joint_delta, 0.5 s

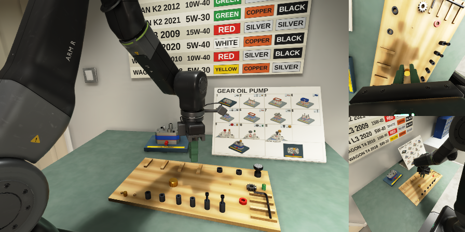R joints 20 38 95 1 47 49, 468 -214 110, 0 1 -100, -94 -35 -1, 14. Torso joints 529. Base. Camera -94 -308 410, 93 25 -28, 24 -97 -5

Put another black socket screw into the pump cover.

R605486598495419150499 B500500500
